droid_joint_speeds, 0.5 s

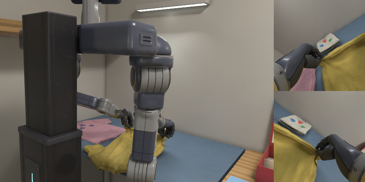R joints -52 7 22 100 -26 -52 29, 513 -7 77, 36 10 -93, 92 9 37, 0, tips 18 46 121, 24 58 126, 4 54 125, -13 49 121, -28 51 109. L joints 71 61 -122 112 -12 -55 89, 494 208 77, 38 -3 -92, -92 -9 -38, 0, tips 14 -51 120, 26 -54 125, 2 -57 127, -13 -49 122, -28 -50 109. Torso joints 581. Base. Camera -479 -601 484, 78 61 -16, 62 -78 4

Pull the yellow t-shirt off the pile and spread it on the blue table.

[0.16, 0.27, 0.05, -0.40, 0.15, 0.05, -0.23, 1.00, 0.000, 0.000, 0.000, 0.000, 0.000, 0.000, 0.000, 0.000, 0.000, 0.000, 0.000, 0.000, 0.000, 0.000, 0.000, -0.28, 0.03, 0.17, -0.39, 0.36, 0.17, -0.11, 1.00, 0.000, 0.000, 0.000, 0.000, 0.000, 0.000, 0.000, 0.000, 0.000, 0.000, 0.000, 0.000, 0.000, 0.000, 0.000, 0.000, 0.000, 0.000, 0.000]
